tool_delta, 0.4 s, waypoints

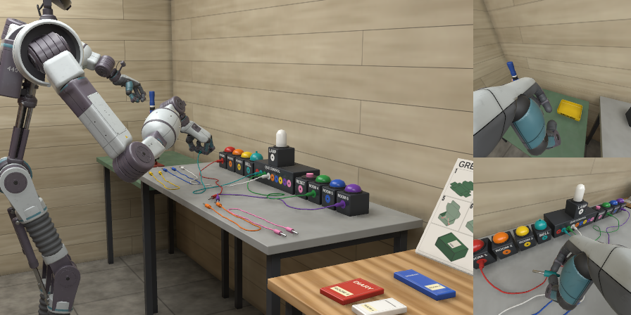R -159 436 2567, -3 88 48, 93 20 -30, 0, tips 24 44 133, 27 71 135, 9 56 79. L -489 250 3032, 43 88 -18, -39 0 -92, 10, tips 25 -36 133, 26 -80 136, 8 -54 93. Base. Camera 553, 0 17 98, 100 1 0

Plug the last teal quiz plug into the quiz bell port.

R501532504494505534500t501508496i502492496m500500500 L500500500t500500500i500500500m500500500 B500500500
